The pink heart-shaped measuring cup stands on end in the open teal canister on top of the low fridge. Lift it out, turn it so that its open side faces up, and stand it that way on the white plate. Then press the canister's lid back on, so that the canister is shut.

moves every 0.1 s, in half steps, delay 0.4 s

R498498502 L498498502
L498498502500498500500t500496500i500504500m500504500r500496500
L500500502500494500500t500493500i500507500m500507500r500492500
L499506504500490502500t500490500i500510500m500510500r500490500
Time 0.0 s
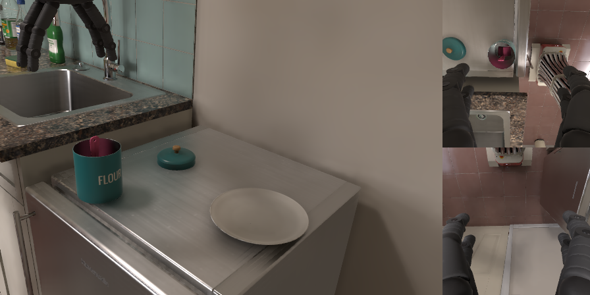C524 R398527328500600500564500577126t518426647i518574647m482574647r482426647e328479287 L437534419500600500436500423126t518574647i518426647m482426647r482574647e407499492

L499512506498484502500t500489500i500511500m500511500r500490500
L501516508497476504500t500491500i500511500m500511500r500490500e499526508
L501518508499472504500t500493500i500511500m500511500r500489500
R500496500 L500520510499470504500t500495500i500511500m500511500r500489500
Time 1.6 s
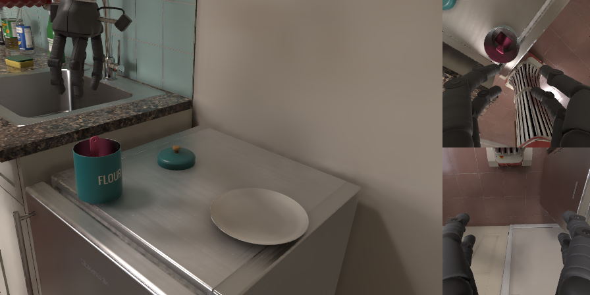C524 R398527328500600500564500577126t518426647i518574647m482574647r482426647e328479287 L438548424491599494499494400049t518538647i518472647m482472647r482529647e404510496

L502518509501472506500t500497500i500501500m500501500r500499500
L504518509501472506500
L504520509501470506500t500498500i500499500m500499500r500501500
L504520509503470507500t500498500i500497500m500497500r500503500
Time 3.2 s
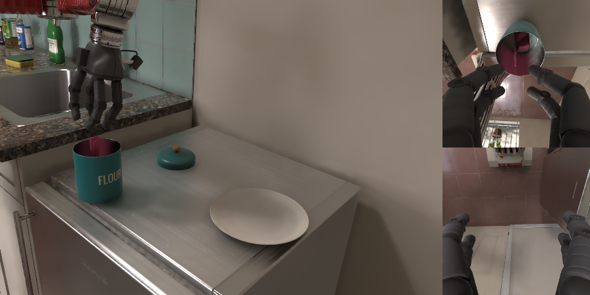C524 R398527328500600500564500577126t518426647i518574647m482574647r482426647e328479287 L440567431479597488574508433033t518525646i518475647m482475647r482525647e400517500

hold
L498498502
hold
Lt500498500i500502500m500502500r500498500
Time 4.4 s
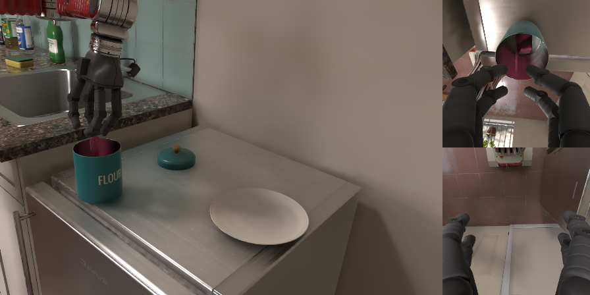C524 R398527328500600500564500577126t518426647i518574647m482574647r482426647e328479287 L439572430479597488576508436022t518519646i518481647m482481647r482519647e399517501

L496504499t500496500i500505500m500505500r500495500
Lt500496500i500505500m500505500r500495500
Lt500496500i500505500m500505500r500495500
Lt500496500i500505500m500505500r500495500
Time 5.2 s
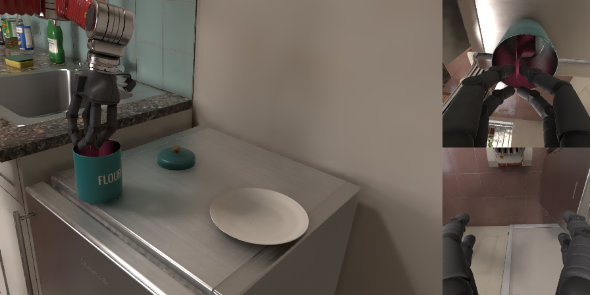C524 R398527328500600500564500577126t518426647i518574647m482574647r482426647e328479287 L438578430479597488577508437001t518510646i518492647m482492647r482508647e399517501

Lt500487493i500520489m500519489r500481489
hold
Lr500481490
L498496502
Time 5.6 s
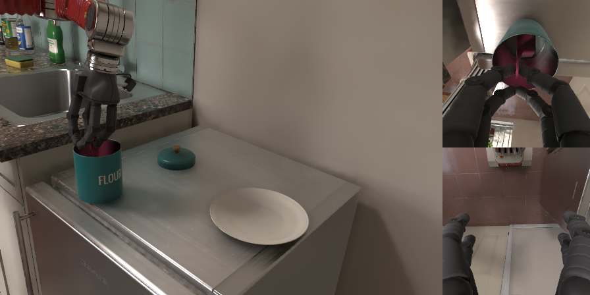C524 R398527328500600500564500577126t518426647i518574647m482574647r482426647e328479287 L438578430479597488577508437000t518508646i518494646m482494646r482506646e399517501

hold
hold
L500496500
L500486500
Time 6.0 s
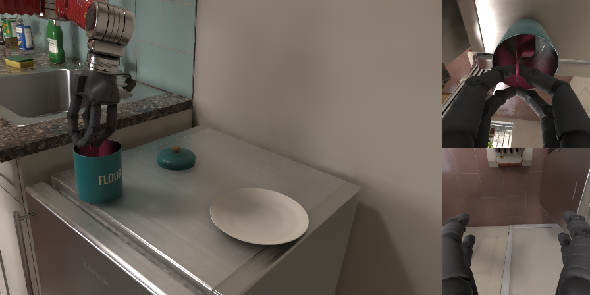C524 R398527328500600500564500577126t518426647i518574647m482574647r482426647e328479287 L438578430479597488577509437000t518508646i518494646m482495646r482505646e399517501

L498472502
L498450502
L498428502
L500408500
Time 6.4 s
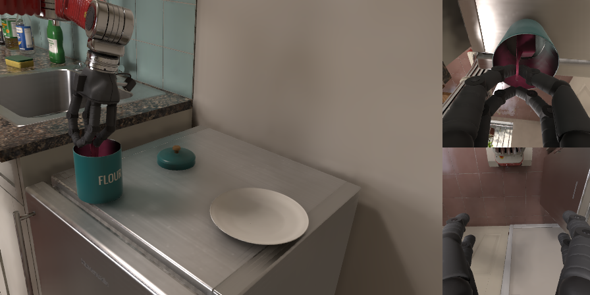C524 R398527328500600500564500577126t518426647i518574647m482574647r482426647e328479287 L438577430479597488577509437000t518508646i518494646m482495646r482505646e399517501

L502402500
L509410498502508502500
L517426495505516505500
L536450492509528508500
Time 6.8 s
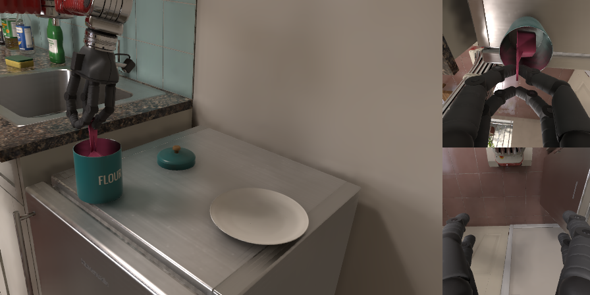C524 R398527328500600500564500577126t518426647i518574647m482574647r482426647e328479287 L438563430480597488577508437000t518508646i518494646m482495646r482505646e399516501

L549472489510538510500
L559488487514546511500
L566496486517550509500e556446419
L566500486517552507500
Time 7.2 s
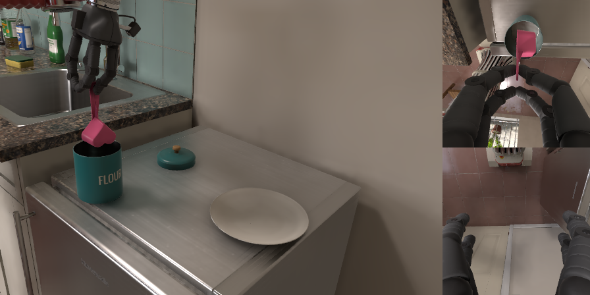C524 R398527329500600500564500577126t518426647i518574647m482574647r482426647e328479287 L442547429476597493569513429000t518508646i518494646m482495646r482505646e406509495

L563502487517550505500
L561512487519552506500
L563518489520552504500
L559524488518552499500
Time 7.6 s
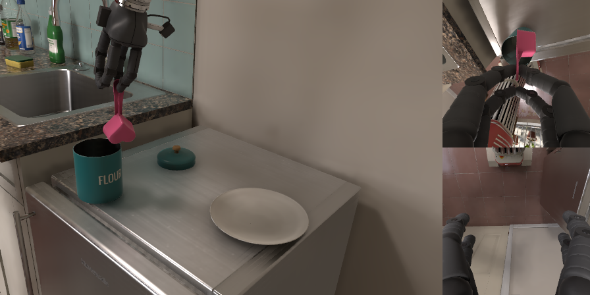C524 R398527328500600500564500577126t518426647i518574647m482574647r482426647e328479287 L455546427469594514539526411000t518508646i518494646m482495646r482505646e417498478

L557530490519552497500
L556534492519554495500
L556536492517552495500
L556536492518552493500
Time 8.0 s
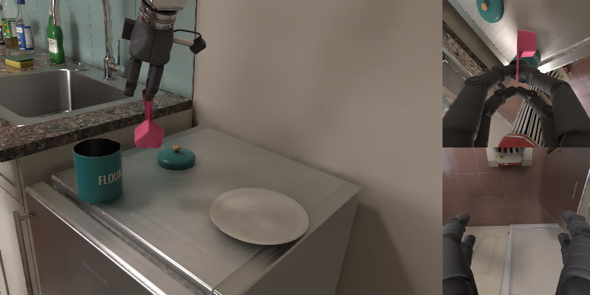C524 R398527328500600500564500577126t518426647i518574647m482574647r482426647e328479287 L469550424476589538503540408000t518508646i518494646m482495646r482505646e425495460

L556534492518552491500
L556534492516554489500e507504475
L556534492514554488500
L556532492515552486500
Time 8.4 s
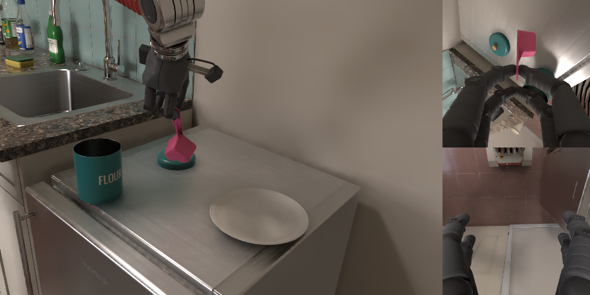C524 R398527328500600500564500577126t518426647i518574647m482574647r482426647e328479287 L482558423497583555470552420000t518508646i518494646m482495646r482505646e428496449

L556534494513550486500
L558536494511552484500e502536521
L560536497509552483500e500546535
L559536499507550483500
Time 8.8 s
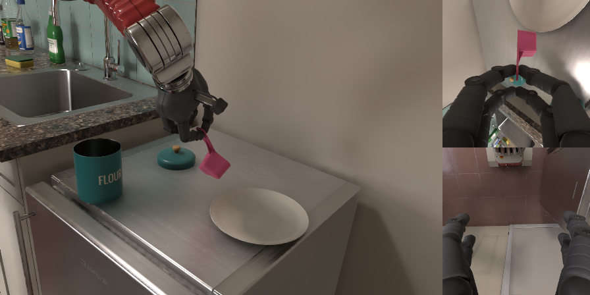C524 R398527328500600500564500577126t518426647i518574647m482574647r482426647e328479287 L496565421526575561448564444000t518508646i518494646m482495646r482505646e429498445

L560534497508550481500
L554528496505548483500
L545526498503540486500
L533520500500530490500
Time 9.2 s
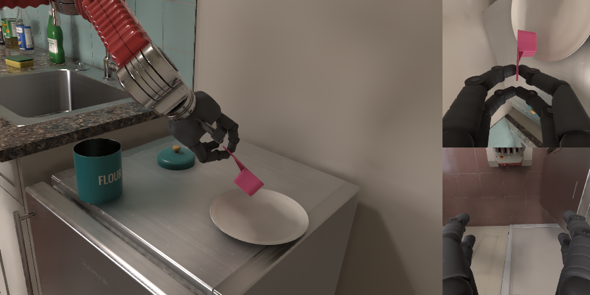C524 R398527329500600500564500577126t518426647i518574647m482574647r482426647e328479287 L510574419556566551439574472000t518508646i518494646m482495646r482505646e429505449

L518510501499518492500
hold
L500498500
hold
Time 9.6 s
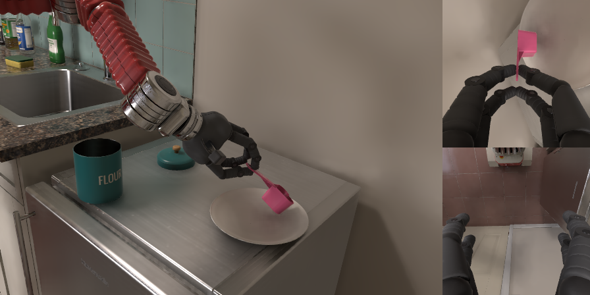C524 R398527329500600500564500577126t518426647i518574647m482574647r482426647e328479287 L521580418575557534441581492000t518508646i518494646m482495646r482505646e429509454

hold
L498502502
L498510502
L492518501
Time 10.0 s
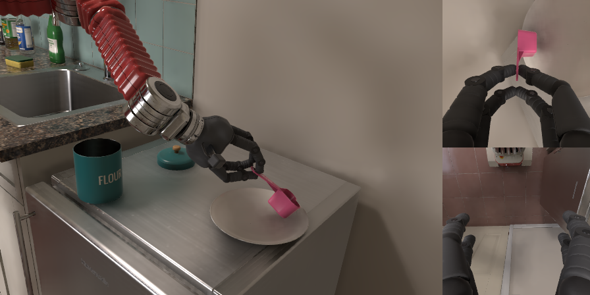C524 R398527328500600500564500577126t518426647i518574647m482574647r482426647e328479287 L522580418577556531443582494000t518508646i518494646m482495646r482505646e428509455

L484526499
L476530498
L470528497t500490496i500514493m500514493r500486493
L472526499t500497499i500505498m500505498r500495498
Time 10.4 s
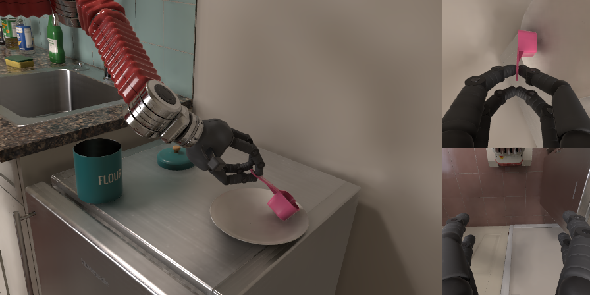C524 R398527328500600500564500577126t518426647i518574647m482574647r482426647e328479287 L521583418577556531443582494000t518508646i518494646m482495646r482505646e429510454

L476526500t500500499i500499500m500499500r500501500
L484518501500500502500t500500499
L488516500499500506500t500500499i500499500m500499500
L492512501498500510500i500499500r500501499
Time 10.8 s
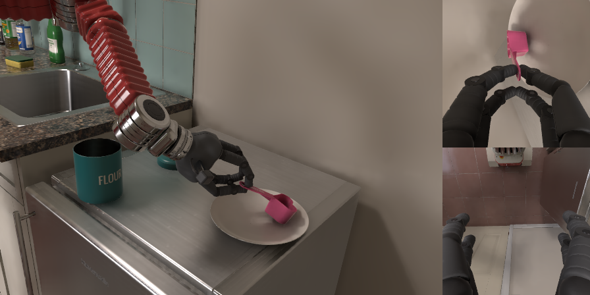C524 R398527328500600500564500577126t518426647i518574647m482574647r482426647e328479287 L516589417577556531443582494000t518509647i518494646m482494646r482505646e428513454

L496508501499500514500t500502499i500497500m500498499r500502499
L500506502499500516500t500506499i500490500m500493500r500508500
L500506500497500518500t500511499i500485500m500489500r500512500
L500506500497500518500t500512500i500485500m500488501r500513501e500504498
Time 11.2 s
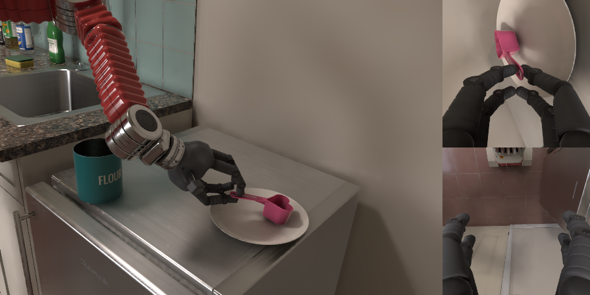C524 R398527328500600500564500577126t518426647i518574647m482574647r482426647e328479287 L513594417575559531440580494002t519511646i518493646m482492646r482507646e428514454

L498504500499500516500t500506501i500492501m500491501
L489504502498500512500t500501501i500498501
L482498499499500508500
L476486500m500499500
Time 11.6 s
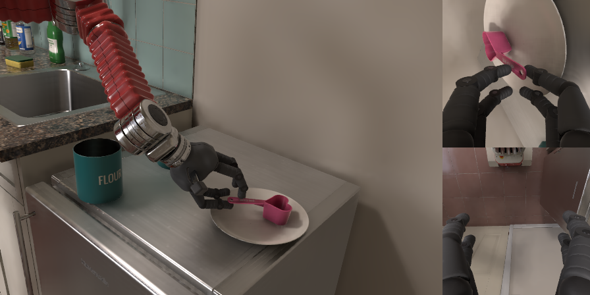C524 R398527328500600500564500577126t518426647i518574647m482574647r482426647e328479287 L513596417567568530430571493025t519521646i518480646m482483646r482517646e429514454

L472470497
L472450499
L478434500
L488440500
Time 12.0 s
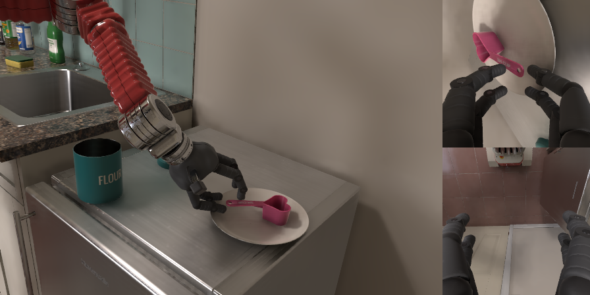C524 R398527328500600500564500577126t518426647i518574647m482574647r482426647e328479287 L510596416562573529426567492028t519522647i518478647m482479647r482522646e428513455

L494458499
L498478502
hold
hold
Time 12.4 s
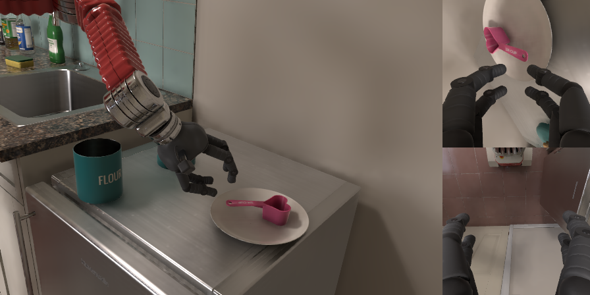C524 R398527328500600500564500577126t518426647i518574647m482574647r482426647e328479287 L505585416562573529426567492028t519522647i518478647m482478647r482522646e426509461

hold
L494496509496498501500t500501500i500498500m500498500r500502500
L490494523491496502500t500503500i500497500m500497500r500503500
L481492545482492507500m500497500
L472492564474486511500
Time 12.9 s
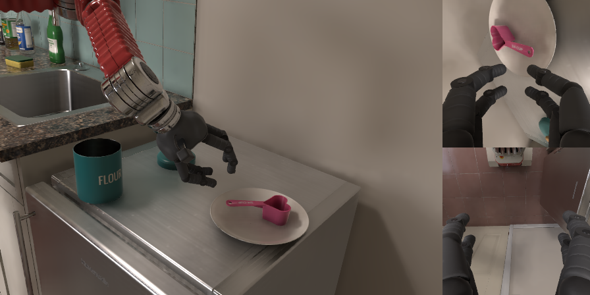C524 R398527328500600500564500577126t518426647i518574647m482574647r482426647e328479287 L505582416562573529426567492028t519522647i518478647m482478647r482522646e426508462

L467490581467482514500
L466490587465480516500
L463492591466478518500
L462492595466476520500
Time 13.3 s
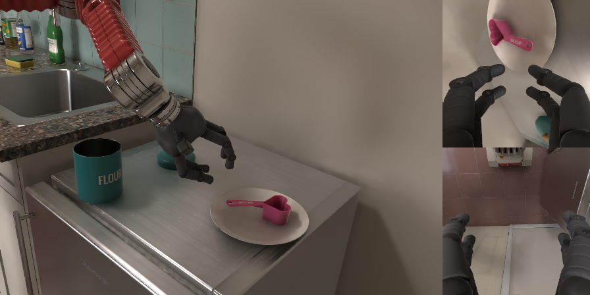C524 R398527328500600500564500577126t518426647i518574647m482574647r482426647e328479287 L502582422558578525424562482033t519525647i518476647m482476647r482524646e421508473

L465494593468474521500
L465498593470474521500
L465508589471474523500
L468516588471476523500
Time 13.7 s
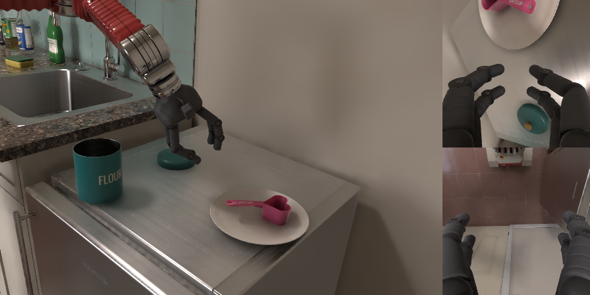C524 R398527328500600500564500577126t518426647i518574647m482574647r482426647e328479287 L494581441545589512422545457034t519525647i518475647m482475647r482525646e409512492

L471522578476478522500
L475526569480480521500
L481520545487486516500e489510506
L489512528492490509500
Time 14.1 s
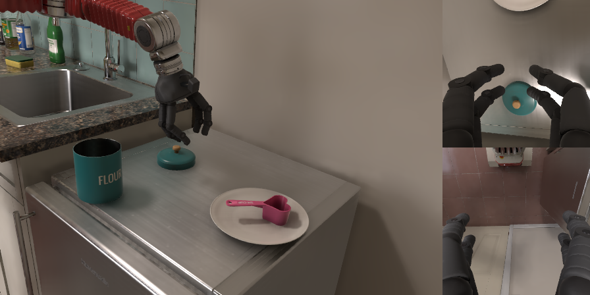C524 R398527329500600500564500577126t518426647i518574647m482574647r482426647e328479287 L487582460529596497427520434034t519525647i518475647m482475647r482525646e398515502

L496502511
hold
hold
L500504500
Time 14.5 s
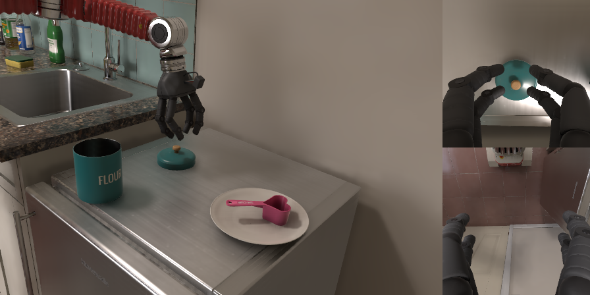C524 R398527329500600500564500577126t518426647i518574647m482574647r482426647e328479287 L482587472517598487435501424034t519525647i518475647m482475647r482525646e394517504

L500512500
L498522500
L498530500t500498500i500502500m500502500r500499500
L498534502t500495500i500506500m500506500r500495500
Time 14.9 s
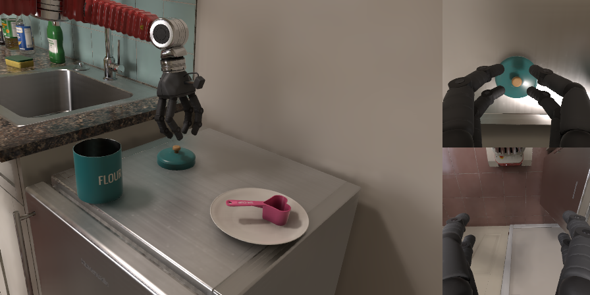C524 R398527328500600500564500577126t518426647i518574647m482574647r482426647e328479287 L482588473516598487436500423034t519525647i518475647m482475647r482525646e394517504

L498534502t500492500r500492500
L498526500t500495500i500506500m500506500r500495500
L498514500t500495500i500506500m500506500r500495500
L498504500t500499500i500502500m500502500r500499500
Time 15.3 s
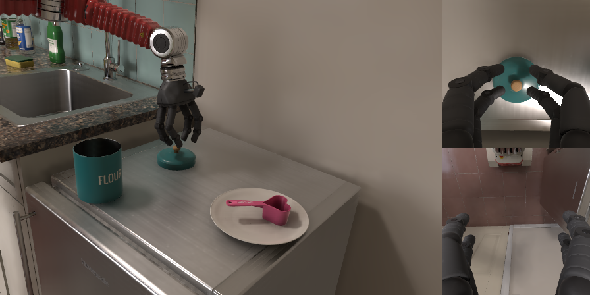C524 R398527328500600500564500577126t518426647i518574647m482574647r482426647e328479287 L481594473516598487436500423030t519523647i518477647m482477647r482524646e395517504

Lt500496498i500506497m500507497r500494498
L498500502500500502500t500492497i500512495m500513495r500487495
Lt500487495i500518492m500519492r500480492
L500498500t500490496m500518492
